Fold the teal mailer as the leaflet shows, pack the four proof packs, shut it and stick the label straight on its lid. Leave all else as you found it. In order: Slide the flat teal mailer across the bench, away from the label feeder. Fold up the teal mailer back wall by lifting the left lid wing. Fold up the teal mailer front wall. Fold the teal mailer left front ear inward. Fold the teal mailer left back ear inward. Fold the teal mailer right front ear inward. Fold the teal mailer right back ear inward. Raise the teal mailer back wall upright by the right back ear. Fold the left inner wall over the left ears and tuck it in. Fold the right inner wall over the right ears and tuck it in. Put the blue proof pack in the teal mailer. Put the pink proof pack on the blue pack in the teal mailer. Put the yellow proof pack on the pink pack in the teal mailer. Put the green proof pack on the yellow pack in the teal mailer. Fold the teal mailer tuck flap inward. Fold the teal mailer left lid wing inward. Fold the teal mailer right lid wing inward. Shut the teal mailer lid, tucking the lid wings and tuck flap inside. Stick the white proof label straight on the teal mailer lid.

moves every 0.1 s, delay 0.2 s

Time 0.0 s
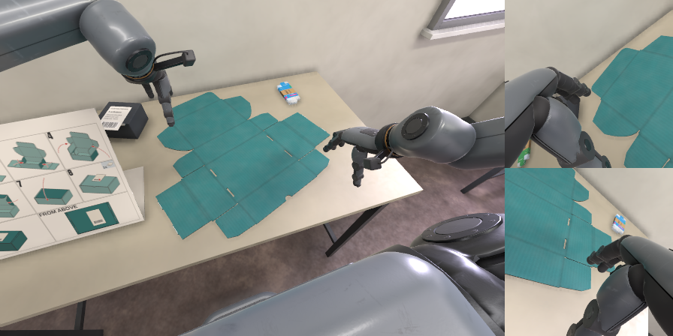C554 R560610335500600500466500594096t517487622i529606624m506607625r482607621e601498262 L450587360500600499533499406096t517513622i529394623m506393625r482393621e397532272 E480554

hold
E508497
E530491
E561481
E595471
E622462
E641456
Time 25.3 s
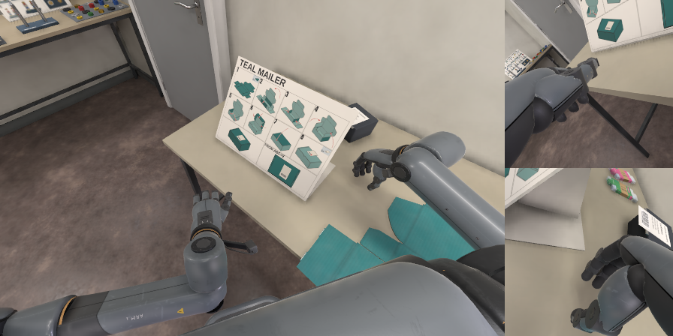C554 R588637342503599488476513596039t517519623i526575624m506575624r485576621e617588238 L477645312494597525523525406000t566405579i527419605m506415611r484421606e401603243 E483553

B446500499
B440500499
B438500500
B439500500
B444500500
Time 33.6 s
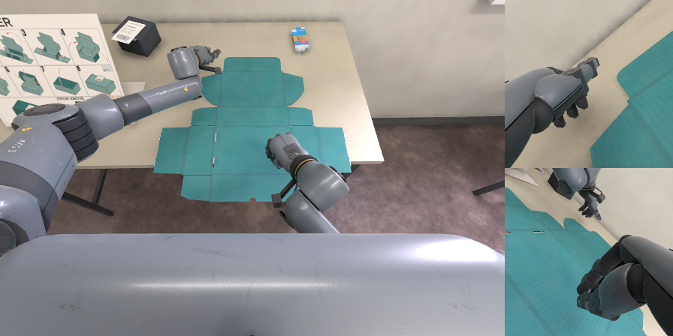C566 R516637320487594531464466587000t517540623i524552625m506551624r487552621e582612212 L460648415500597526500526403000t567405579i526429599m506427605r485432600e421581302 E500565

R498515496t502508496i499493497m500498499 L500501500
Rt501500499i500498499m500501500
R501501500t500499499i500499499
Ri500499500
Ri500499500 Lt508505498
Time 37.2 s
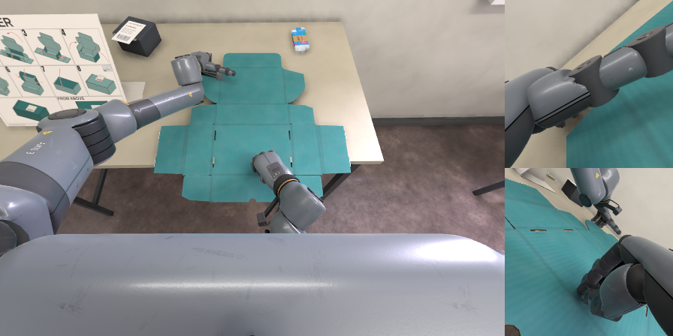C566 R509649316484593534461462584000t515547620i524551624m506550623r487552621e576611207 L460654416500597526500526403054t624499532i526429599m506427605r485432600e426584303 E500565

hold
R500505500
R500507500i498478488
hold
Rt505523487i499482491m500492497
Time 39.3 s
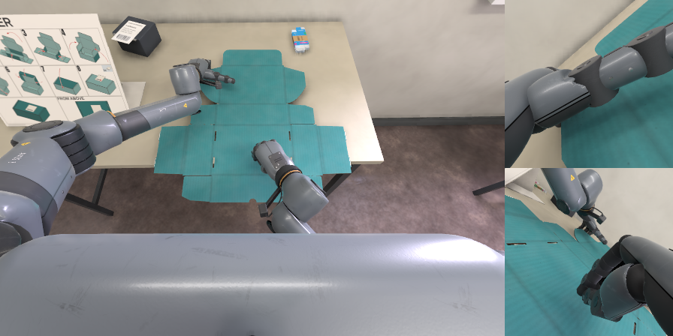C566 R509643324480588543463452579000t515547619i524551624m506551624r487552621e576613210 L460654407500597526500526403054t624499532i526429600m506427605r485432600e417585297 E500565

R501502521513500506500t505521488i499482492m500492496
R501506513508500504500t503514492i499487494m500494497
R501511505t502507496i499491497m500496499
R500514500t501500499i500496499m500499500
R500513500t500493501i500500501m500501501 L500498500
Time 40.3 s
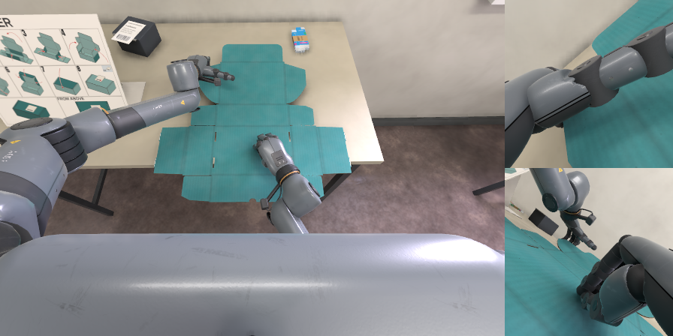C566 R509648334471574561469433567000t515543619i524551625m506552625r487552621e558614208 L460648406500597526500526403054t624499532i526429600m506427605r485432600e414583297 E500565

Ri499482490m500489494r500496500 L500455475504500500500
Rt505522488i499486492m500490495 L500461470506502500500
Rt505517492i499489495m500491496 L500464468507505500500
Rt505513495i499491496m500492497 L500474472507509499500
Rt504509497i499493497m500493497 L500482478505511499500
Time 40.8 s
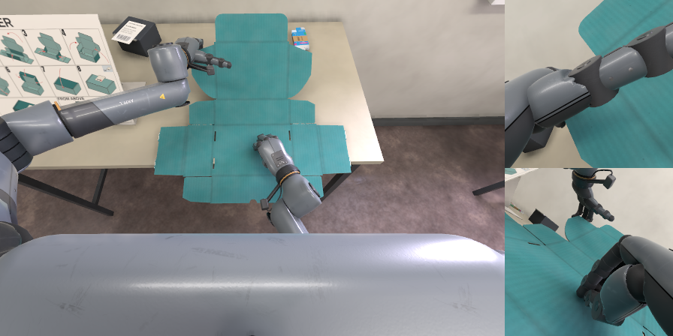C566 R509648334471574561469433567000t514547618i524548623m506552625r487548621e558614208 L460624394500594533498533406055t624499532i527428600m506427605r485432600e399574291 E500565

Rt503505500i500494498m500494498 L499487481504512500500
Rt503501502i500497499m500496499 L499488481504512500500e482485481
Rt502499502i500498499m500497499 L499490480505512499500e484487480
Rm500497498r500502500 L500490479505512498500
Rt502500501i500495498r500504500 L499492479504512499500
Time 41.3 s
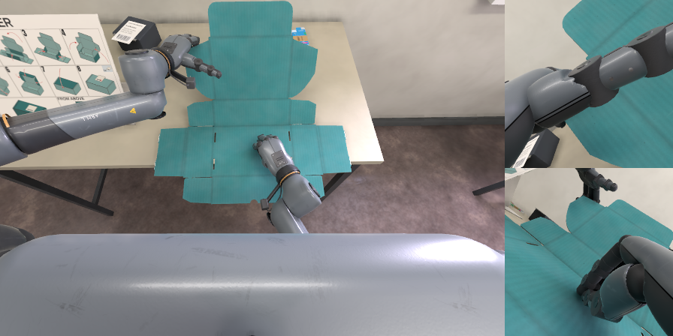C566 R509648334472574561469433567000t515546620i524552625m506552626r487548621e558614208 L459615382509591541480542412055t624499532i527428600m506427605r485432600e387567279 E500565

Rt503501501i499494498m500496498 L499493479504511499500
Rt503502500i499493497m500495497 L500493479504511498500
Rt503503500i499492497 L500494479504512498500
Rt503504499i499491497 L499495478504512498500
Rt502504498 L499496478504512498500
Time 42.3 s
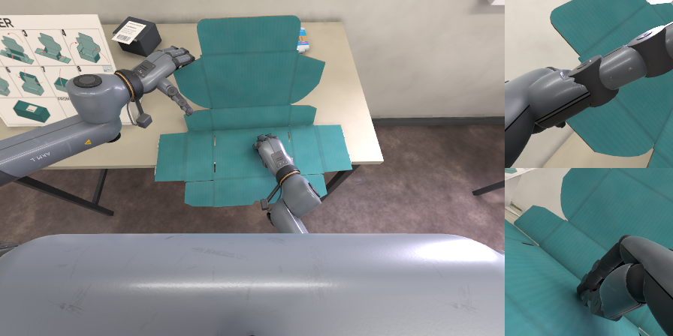C566 R509649334472574561469433567000t515545620i524553625m506553626r487552621e558614208 L459608359533583544450555433055t624499532i526429600m506427605r485432600e378565255 E500565

L499507459497517502500
Rt500496501 L499512455497517503500
Ri500499500 L499516456497516504500
L499519461497515503500e499495486
L499521466498514503500
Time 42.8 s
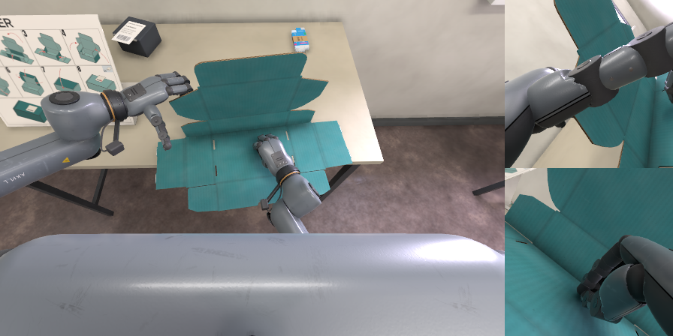C566 R509649334472574560469433568000t516544620i524553625m506552625r487552621e558614208 L459611339541585531431552449054t624499532i526429600m506427605r485432600e375561243 E500565

Rt501502499i500495498m500496498 L499521473498511503500
Rt502516493i499487494m500492496 L500518479498508502500
Rt502514494i499489495m500493496 L500511488
Rt501505498i500494498m500496498
Rt501498501i500498500m500496499r500496500
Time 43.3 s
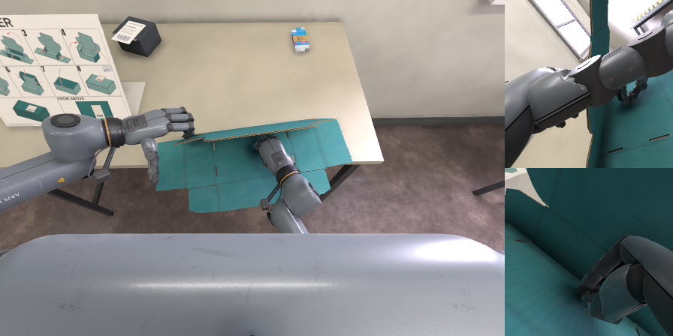C566 R509649334472574560469433568000t515546619i524551624m506551625r487552621e558614208 L459621323543588520420547463054t624499532i526429600m506427605r485432600e375560238 E500565

Rm500498499r500500499
Rt502499501i500496498m500497498
Rt502502501i500495498r500502500
Rt502503500i500494497m500497498
Rt502504499 L501495500501495500500
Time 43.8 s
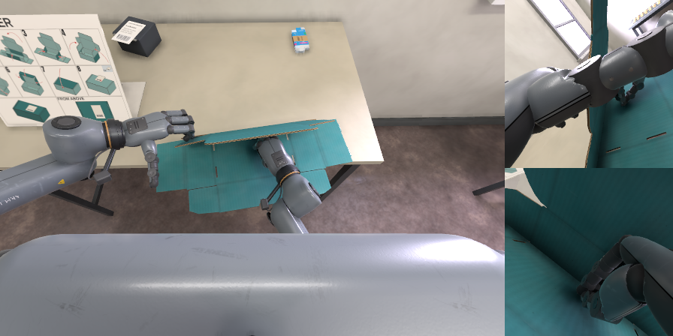C566 R509649334472574561469433568000t515544620i524552625m506551625r487551620e558614208 L459621323543588520420547463054t624499532i526429600m506427605r485432600e375560237 E500565

Rt502505499i499492497m500496498 L502489501501489499500
Rt502506499 L503487501501486498500
Rt501498501i500496499m500498499 L503487501501486498500
Rt501496501i500497499 L502487501502486499500
Rt501495501i500497499m500498499 L502487504502486499500
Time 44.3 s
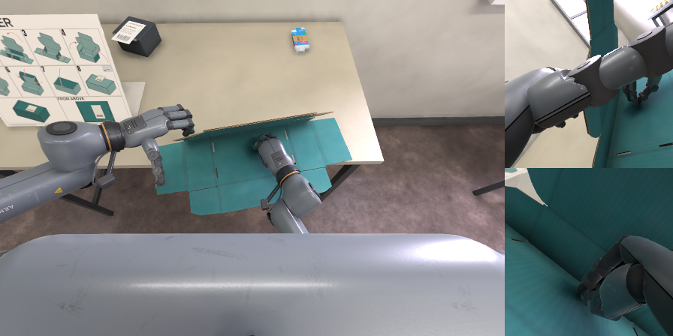C566 R509649334472574560469433568000t516546621i524553625m506552625r487552621e558614208 L459617323541587527428549451054t624499532i526429600m506427605r485432600e375559233 E500565

L500487513502487498500
Ri500498499 L498488524502489498500
L496490529502489498500
L495491530502489498500
Rt500496501 L496493530502488498500
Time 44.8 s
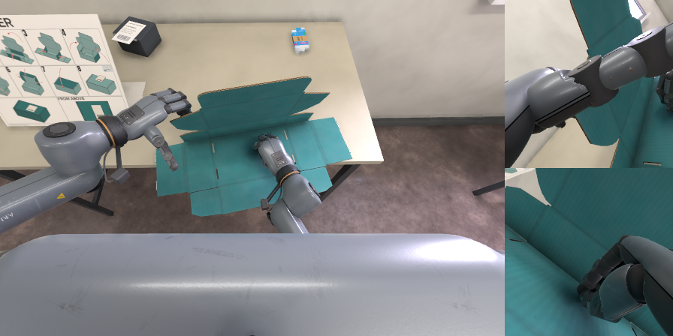C566 R509649334472574561469433568000t516544620i524553625m506552625r487552621e558614209 L459610331535585539442552437054t624499532i526429600m506427605r485432600e376561229 E500565

L497496531502487499500
L496498531502486499500
L496499531502486500500
Rt500502499i500495498m500497498 L496502530499485501500
Rt500496501i500498500m500498499 L497504529496485502500e503503533
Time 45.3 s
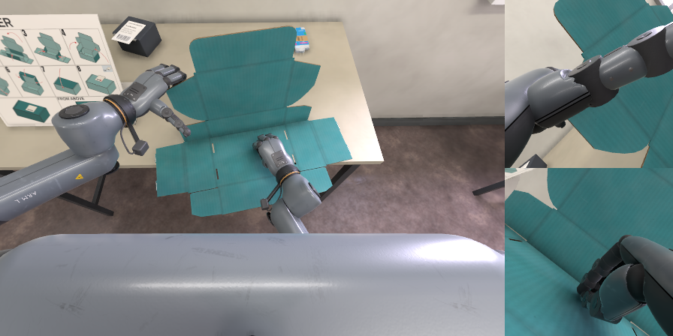C566 R509649334472574561469433568000t516544620i524553625m506552625r487552621e558614208 L456608347527583549460556427054t624499532i526429600m506427605r485432600e377568238 E500565

Ri500499500m500499499 L496506529495484502500e505504534
L494506528495485502500
Rt500502499i500495498m500497498 L481504520497491501500
Rt502516492i499487494m500493496 L466503511
Rt503521489i499484492m500491495 L457503507
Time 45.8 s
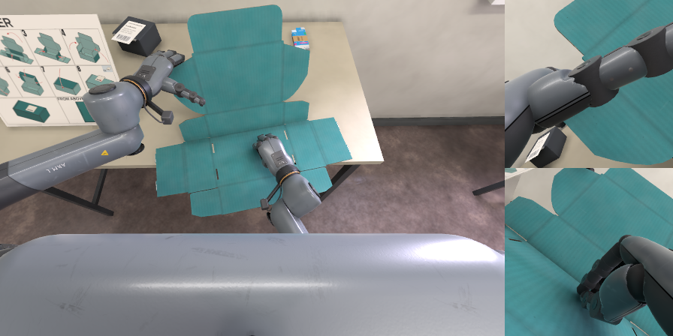C566 R509649334472574561469433568000t516544620i524553625m506552625r487552621e558614208 L453611363512587547480549415054t624499532i526429600m506427605r485432600e379572254 E500565

Rt502514493i499489495m500493497 L459502506
Rt502506497i500495498m500496498 L475501504
Rt501498500i500499500m500498499
Rt500493502i500503501m500500501 L500500500500500501500
Ri500502501 L501500500
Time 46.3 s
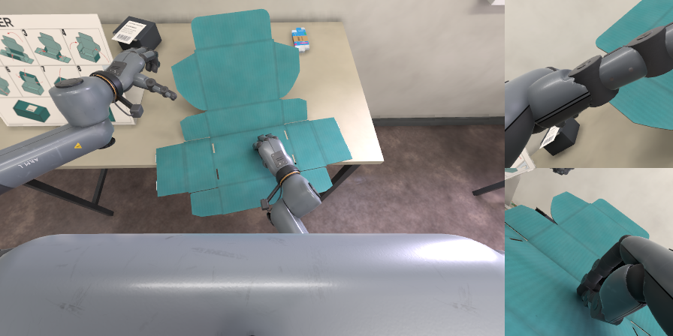C566 R509649334472575560469433568000t515545619i524551624m506551624r487552621e558614208 L435612366511587547481549415054t624499532i526429600m506427605r485432600e377566249 E500565

hold
Rt500503499i500496499m500498498
Rt502517492i499487494m500493496 Lt497506515i500498507m500498502
Rt504529483i498479489m500489494 Lt481515546i501487520m500492509r500497504
Rt504527483m500490494 Lt456519567i502473523m500480516r499484516
Ri499483491 Lt428514567i502470515m500471516r498469520
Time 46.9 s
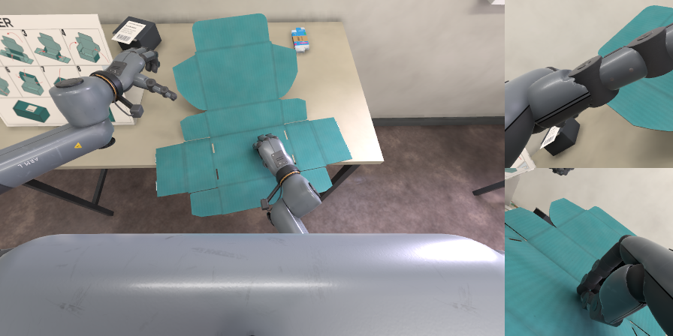C566 R509649334472575560469433568000t515544619i524551625m506550624r487552621e558614208 L435612366510587547480549415055t624500535i526429601m506427606r485432600e377566249 E500565

Rt504524484i499485491m500490494 Lt414500547i502482505m500478509r498470514
Rt504523484i499485492 Lr498477505
Ri499486492 Li500497499m500494501
Rt504522484 Lt488497501
Ri499486493m500490495 Lt494498500m500497500
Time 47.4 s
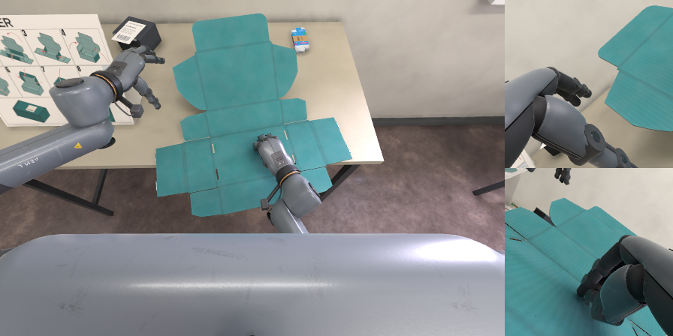C566 R509649334472574560469433568000t514547617i524549623m506552625r487552621e558614208 L435612366510587547480549415096t530516621i529397624m506397624r482398621e377566249 E500565

Rt502516489i499490496m500492496
R500499500t501510494i500495499m500494498
R500495500t499483504i501509503m500502501e500495500 L500495500e499492501
R500488500t499486504i501508503m500502502e500488500 L500487500e499484501
R500480500t499487504e501481500 L500479500e499479500
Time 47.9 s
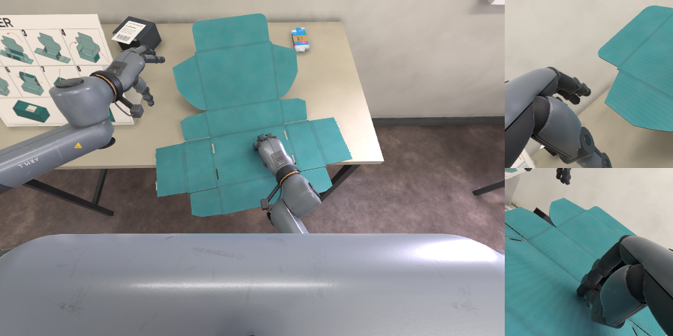C566 R509649334472574560469433568000t514546616i524549624m506552624r487552621e558614208 L435612366510587547480549415096t517513621i529394623m506393624r482393621e377566249 E500565

R500474499t500493503i500501501m500500501e503479500 L500475499e499475500
R500474499t501496502i500498500e503479500 L500474500e499475500
R500478500t502499501i500497499m500499499e501479500 L500477500e500478500
R500480501t502502499i499493498m500497498e499479500 L500479500e500479500
R500480500t503518494i499486494m500493496e499479500 L500480500e500480500
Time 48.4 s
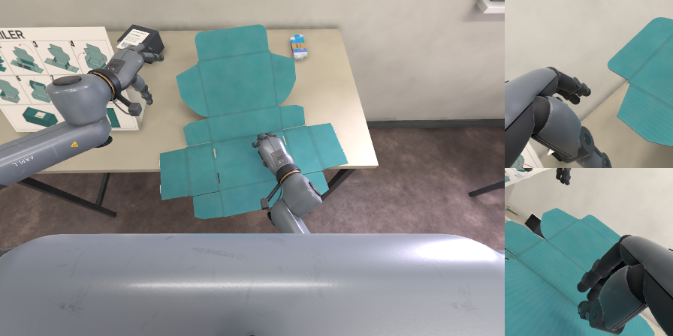C566 R509647334472574560469433568008t513530621i524557627m506553626r487552621e559614208 L435610366511587547480549415096t517513621i529394623m506393624r482393621e376564249 E500565

R500483500t505531487i498479490m500489494e498479500 L500484500e501483500
R500491500t505531485i498481489m500490494e496484500 L500491500e501490500
Rt504521490i499486492m500494496
Rt503513494i499491495m500496498
Rt502506498i500495498m500498499
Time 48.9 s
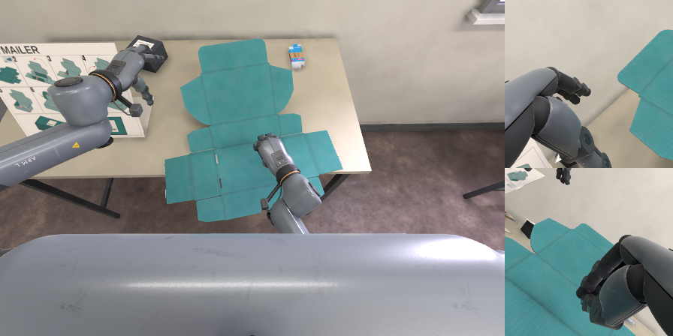C566 R509649334472574560469433568000t515542618i523547623m506548623r487552621e558614208 L435612366510587547480549415096t517513621i529394623m506393624r482393621e377565249 E500565

Rt501498500i500499500m500501500
Rt501492502i500502501m500502501
R502501500498499498500t500492502i500504501m500504501r500502500 L501503493
R502503500494498497500t500490503i501511503m500510502r499507500 L502509483499499500500
R503505501490497495500t500491503i501516502m500514501r499511500 L504517471498497500500
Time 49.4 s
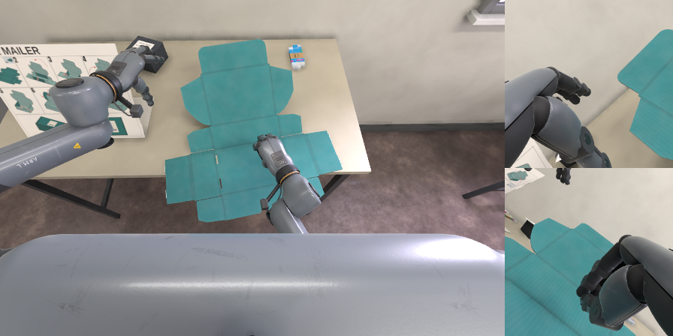C566 R509649334472574560469433568000t515539619i524549624m506550624r487552621e558614208 L435612366510587547480549415096t517513621i529394623m506393624r482393621e377565249 E500565

R505507502487496492500i501514500m500513500r499511500e558502537 L505522461498497500500
R507508502485496490500i501508499m500507500e562498547 L505526455497497501500
R508509503484496490500e552493550 L505526454497496500500
R507509502483495490500t501500501e540491549 L505526454497496500500
R506509502483495490500i500499500e531490547 L504527454497496500500
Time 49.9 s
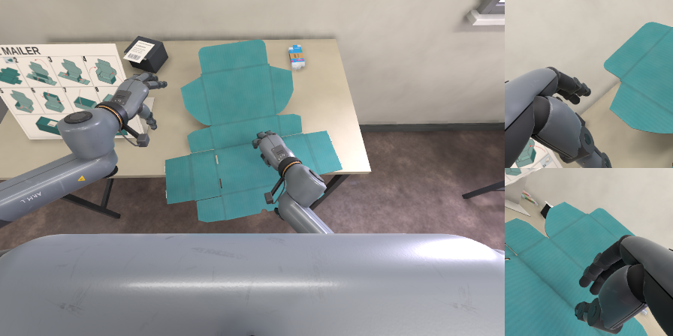C566 R511652335478587544458451577022t515527623i525566625m506565625r486564621e581615223 L437621349508589545484546413096t517513621i529394623m506393624r482393621e377569237 E500565

R506509502484495490500e522489545 L506528455497497501500
R506509503484495490500t501501500e515489543 L508529456497496501500
R506511504484496491500i500499499m500500499e509490540 L511531458496495500500
R505513504484496491500e503492537 L514533461495495500500
R504516503488497493500t500501500 L515536464495495500500
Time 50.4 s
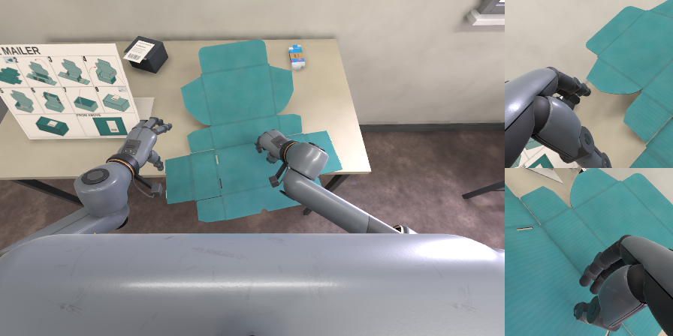C566 R515657336493599514446484582022t516527624i525565625m506565625r486565621e596610247 L440636325504591541490541409096t517513621i529394623m506393624r482393621e383575216 E500565

R502520501493498496500 L515538467496494500500e522518479
R501516500497499498500 L512535476497496500500
L507529487498498500500
R500501500 L502519496
hold
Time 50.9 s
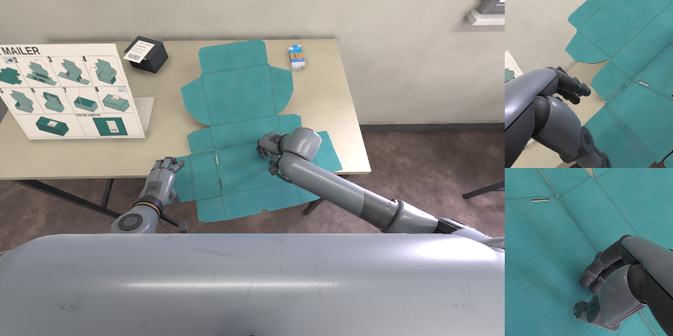C566 R517666336503600496442505581020t517528623i525565624m506565624r486565621e596608259 L447655307500594535499535406096t517513621i529394623m506393624r482393621e394584203 E500565

hold
hold
L500500500
L500500500
R500501500
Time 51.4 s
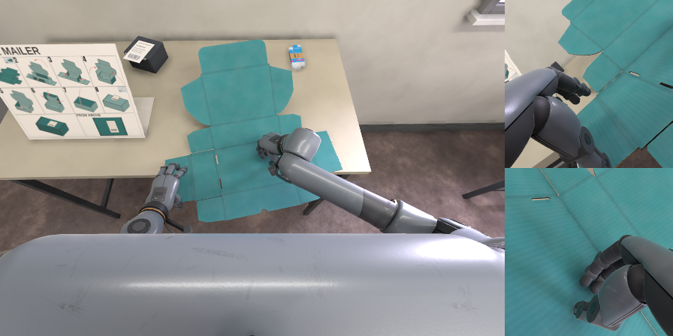C566 R517666336503600496442505581020t517528623i525565624m506565624r486565621e596608259 L448659306500594534500534406096t517513621i529394623m506393624r482393621e396587203 E500565

R500503500
R499504500
R500500500
hold
Ri500501501
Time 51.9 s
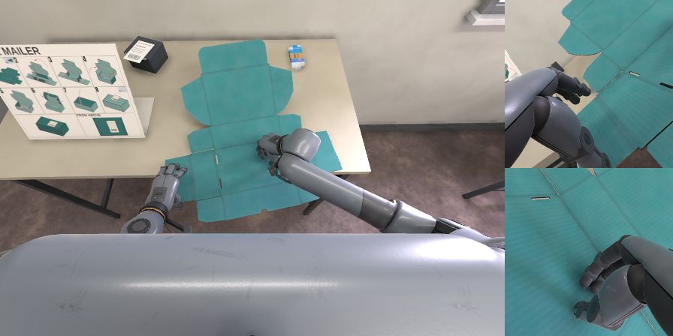C566 R517667336503600496442505581020t517528623i525564624m506565624r486565621e595608259 L448659306500594534500534406096t517513621i529394623m506393624r482393621e396587203 E500565

hold
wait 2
Ri500502500 L500508501
L500516501
L500519501
L500517502
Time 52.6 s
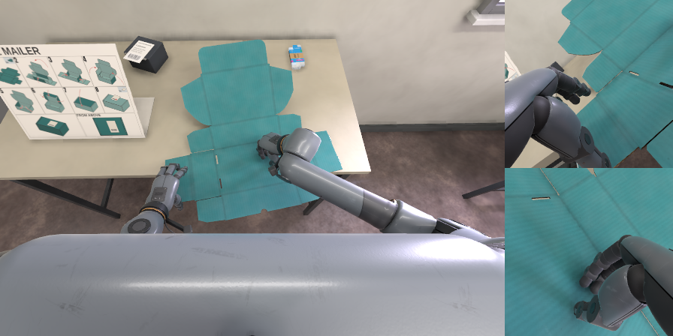C566 R517667336503600496442505581020t517528624i525564625m506565624r486565621e595608259 L448661306500594534500534406096t517513621i529394623m506393624r482393621e397587203 E500565

L498510507
L497503512
Ri500502501 L495500515500503500500
L494500516500505500500
L493500517500506500500
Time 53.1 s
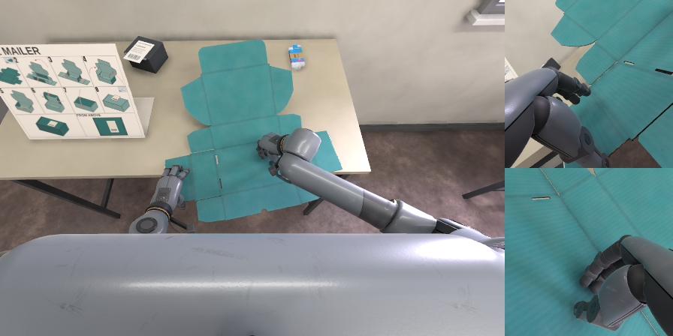C566 R517667336503600496442505581020t517528624i525565624m506565624r486565621e595608259 L447668309500594534500534406096t517513621i529394623m506393624r482393621e399592205 E500565

L494499517500507500500e488497517
L494499516500507500500e488496517
Ri500499499 L494500516500506500500
R500501499 L495500514500505500500
L497499512500505500500
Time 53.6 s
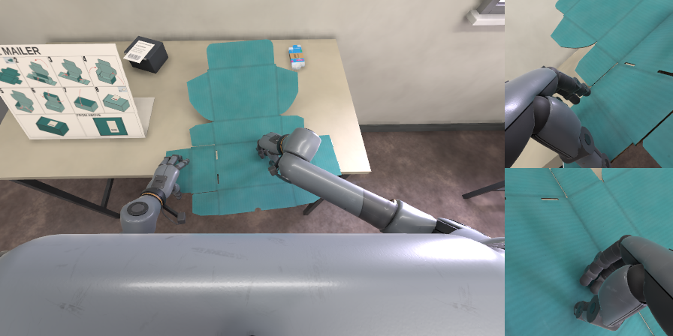C566 R517667336503600496442505581021t517528624i525567625m506565624r486565621e596608259 L444667317504594534489534407096t517513621i529394623m506393624r482393621e394591213 E500565

Ri500499500 L498500509500504500500
Ri500499500 L499500506t500502499
L499500503500501500500
Ri500499500 Lt500503498
Lt500501500
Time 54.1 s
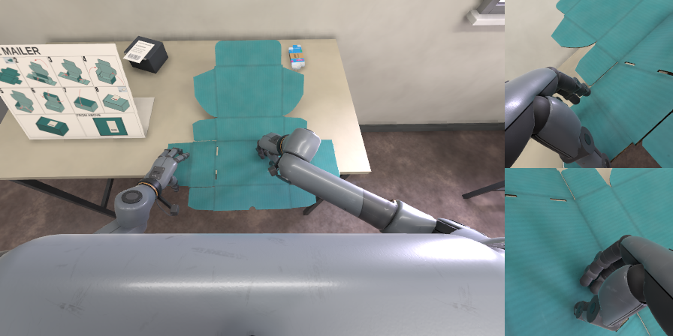C566 R517667336503600496442505581021t517528624i525566625m506565624r486565621e595608258 L442668323507594533482534408096t517514621i529394623m506393624r482393621e392591218 E500565

Ri500499500 Lt500498502
Ri500499500
L501500500e510508490
Le521515481
Lt500499500e525516479
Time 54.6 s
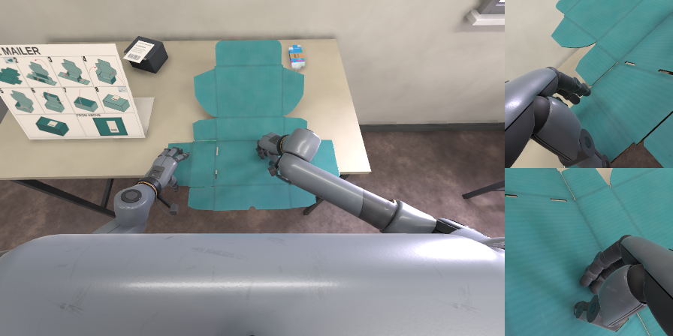C566 R517667336503600496442505581020t517528624i525565625m506565624r486565621e595608258 L442668323507594533482534408096t517514621i529394623m506393624r482393621e392591218 E500565

Le524514481
Le523513484
L500500500e523511486
Le522510487
Le522510489
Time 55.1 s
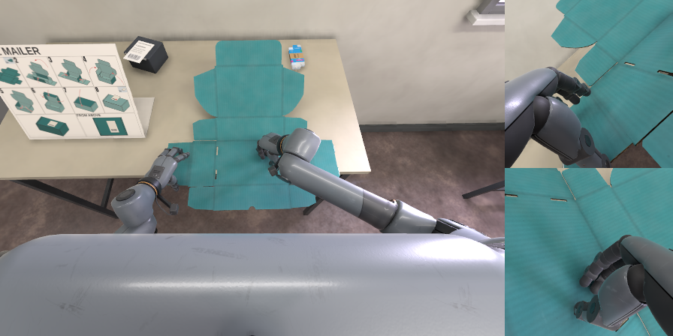C566 R517667336503600496442505581020t517528624i525565625m506565624r486565621e595608259 L442667323507594533482534408096t517513621i529394623m506393624r482393621e403598209 E500565

Le522509490
Ri500501500 Le522508491
Le523508492
Le524508493
Le525508493
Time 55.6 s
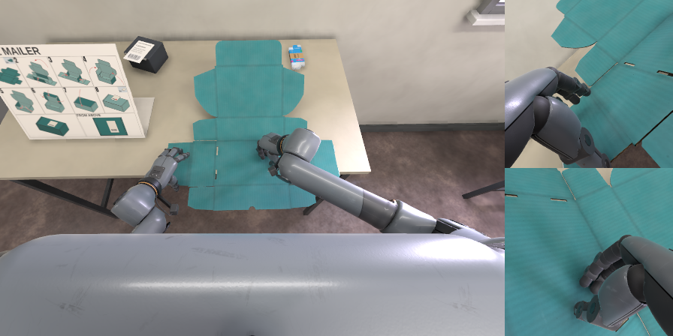C566 R517667336503600496442505581020t517528624i525564625m506565624r486565621e595608259 L442667323507594534482534408096t517513621i529394623m506393624r482393621e415603203 E500565

Le519506496
L500500500
hold
hold
L501493494t500491502i499505501m500506500r500505500
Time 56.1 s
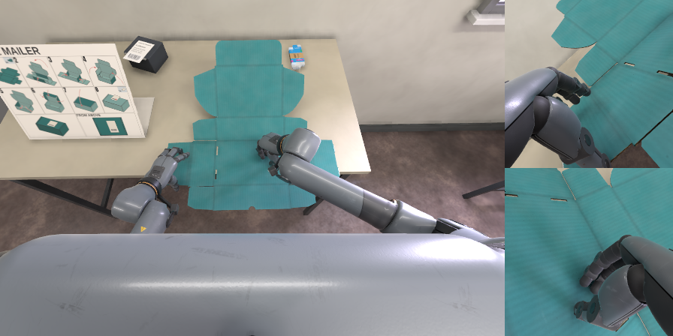C566 R517667336503600496442505581020t517528624i525565624m506565624r486565621e595608259 L442667323507594534482534408096t517513621i529394623m506393624r482393621e425606201 E500565

L504484488500501500500t500485502i499511501m500512500r501511500
R500502500 L512477483502503499500t500486502i499512501m500512500r501511500
R500504500i500501501 L521475480504506498500i499512500m500512500r501511500
R500506500 L528485476506510497500i499512500m500512500r501511500
R501507499 L532497472508512496500i499512500m500512500r501511500
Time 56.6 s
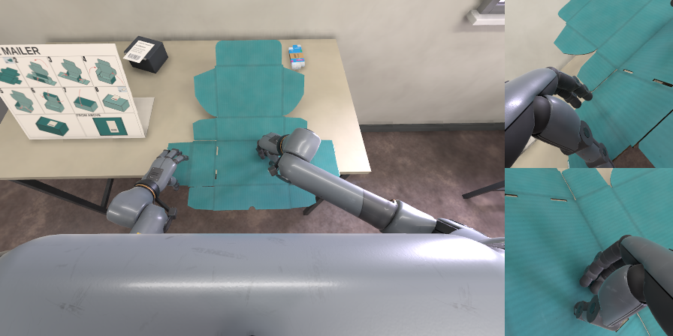C566 R517667336503600496442505581020t517528624i525564624m506565624r486565621e595608259 L445661319508594535480535409081t517501623i528404625m506403624r483403621e424603196 E500565

R501509499i500504501 L534504470509513495500t499498498i499505500m500511500r501511500
R502511498 L534504470509514495500t499493499i500505500m500505500r500505500
R502511498i500506501 L534504471509514495500t500490500i500504500m500504500r500505500
Rm500500501 L534505471509514495500t500498500i500503500
Ri501507502 L534505472509514495500t501486499i499510499m500506499r500502500
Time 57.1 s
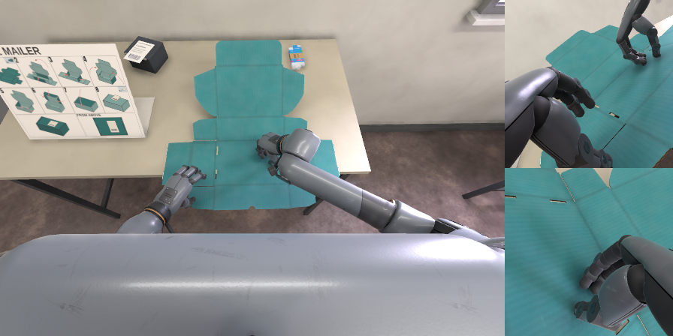C565 R516667337502600498441503581018t517528624i525562624m506565624r486565621e595609259 L462658305522587545465550421059t517494624i527418625m506419624r484418621e419593188 E500565

Ri501508502 L532504473508514495500t500497500i500501500m500501500
L526503478507511496500t500489499i500505500m500502500
Ri501509502 L519503484505508497500t500503500i500496500m500497500
L510502493502505498500i500497500m500498500
Ri501510503 L503501499
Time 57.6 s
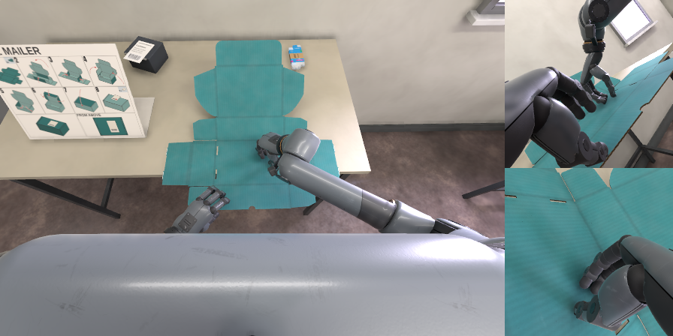C565 R517667337502600498441503581018t517528623i525562624m506565624r486565621e595609259 L480659290540576551453565440043t517483624i526424625m506423624r485421621e413590189 E500565

Ri501511503m500500502
hold
Ri501512503
Ri501513502m500501501
L500500503
Ri501513502m500501501
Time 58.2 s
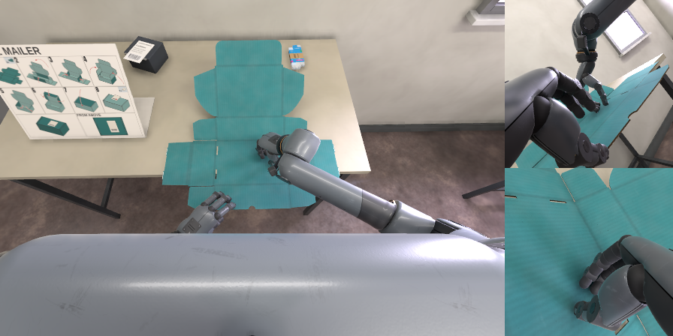C565 R516667337502600498441503581019t517529623i525562624m506565625r486565621e595609259 L482660288544574551452567444048t517486624i526422625m506421624r485421621e412590190 E500565

Ri501513503 L500500503
Ri501513503
Ri501514503
hold
L500506503501500499500
Ri501514502 L500516506503500497500
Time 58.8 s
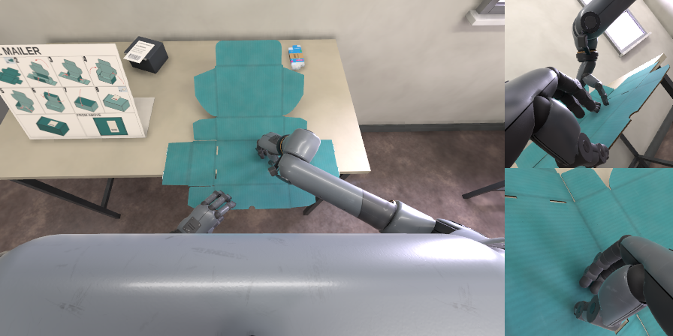C565 R517667337502600498441503581020t517528624i525564625m506565625r486565621e595609259 L482660288544574551451567444048t517486624i526422625m506421624r485421621e412590191 E500565

Ri501515502 L501523508505500496500
R501512499 L501525509505500496500
L502520513504500497500
Rm500500501 L503513520
Ri501515502 L503500522499500500500
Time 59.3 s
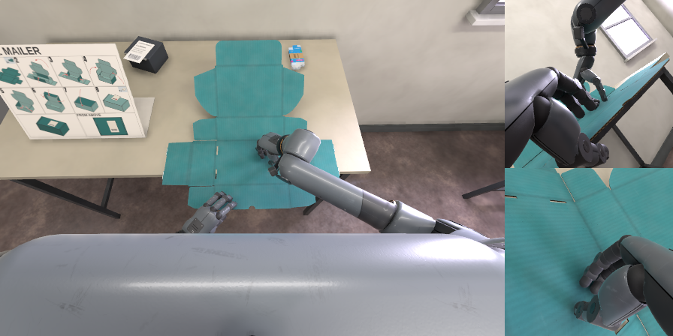C565 R517667337502600498441503581020t517528624i525564624m506565625r486565621e595609259 L483669291548568556456573449048t517486624i526422625m506421624r485421621e414597196 E500565

L502487518497500502500
Ri501516502 L501477514495500504500
R502512498 L502473511492500507500
L503471515490500509500t499497500
L503471521488500510500t499495500
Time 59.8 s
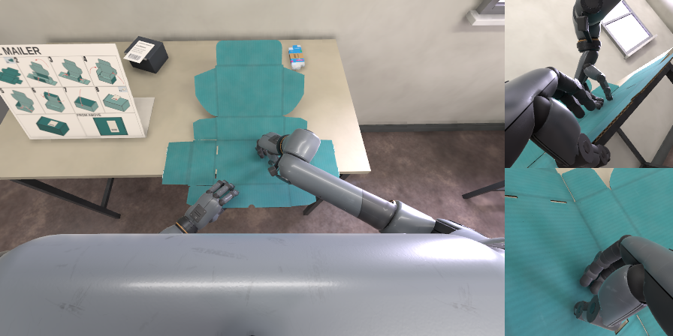C565 R517667338502600498441502581021t517528624i525566624m506565625r486565621e595609259 L484664300545572553453569446051t518489624i526422625m506421624r485421621e414600200 E500565

L503473527488500511500t499494500
Ri501513502m500499500 L503478531488500511500t499493500
L503485534488500510500t499492500
Ri501512502 L503491536488500510500e491516547
L502497534490500509500t500490500e496515545
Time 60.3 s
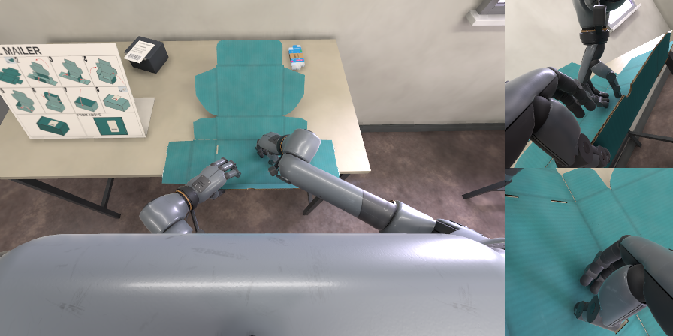C565 R517667338502600498441502581022t517528624i525567625m506566625r486565621e595609259 L485653311530589535442546433052t517490624i526422625m506421624r485421621e407600207 E500565

Ri501510502 L502502529492500507500t500490500e498511540
Ri501509502 L502505526494500506500t500489499
Ri501508503 L501507524494500505500
Ri501507502 L496505515495500504500t500490499
Ri501506502 L487500498497500503500
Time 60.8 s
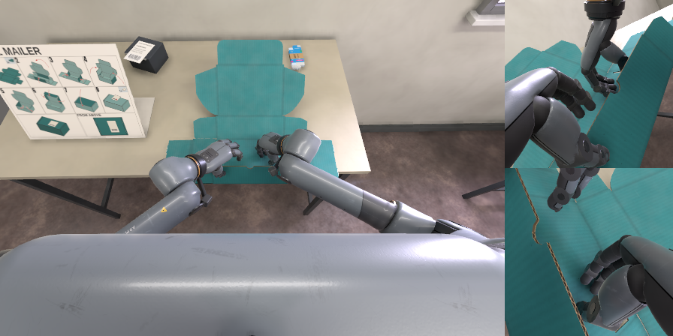C565 R517667338501600498441502581022t517528624i525569625m506565625r486565621e595609259 L485653324517596520437526427049t517487624i526422625m506421624r485421621e405606228 E500565

L479496484
Ri501506501 L475496479t498497500
L472496476499503501500t497500500
Ri500505501 L468495472499508500500t497502500
Ri500504501 L465494468500511500500t498504500
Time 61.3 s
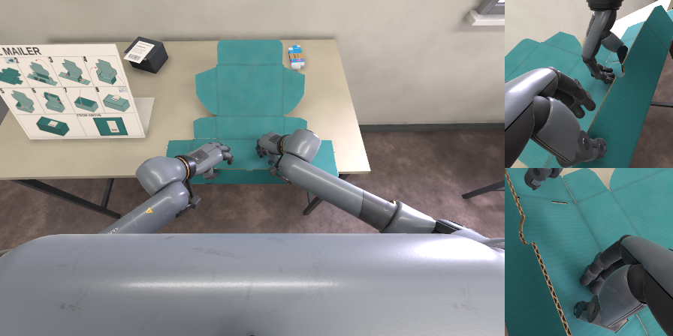C565 R516667338501600498441502581021t517528624i525568626m506565625r486565621e595609259 L477652319514598516436521426040t518478623i526422625m506421624r485421621e399602227 E500565

L464493467500512500500t499504500
Ri500504500 L473495474500509500500t500505500
L488498488t501504500
Ri500503500 L498500498
L500500501499501500500
